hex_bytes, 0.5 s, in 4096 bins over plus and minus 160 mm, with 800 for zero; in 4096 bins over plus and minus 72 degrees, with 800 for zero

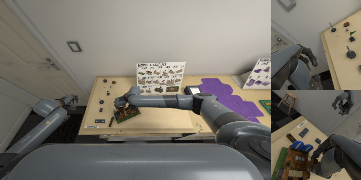R -115 668 284, -3 100 1, -100 -3 -1, 1, tips 17 33 124, 24 57 125, 6 45 63, -14 43 56. L -421 589 272, 0 100 0, 27 0 -96, 10, tips 17 -28 108, 26 -65 109, 6 -44 75, -13 -40 66. Base. Head 0 56. Camera 773, 0 83 56, 100 0 0

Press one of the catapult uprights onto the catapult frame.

800800800800800800E7D7ED78D80B80286E810800800800800800800800800800800800800E38800800800800800800800800800800800800800800800800800
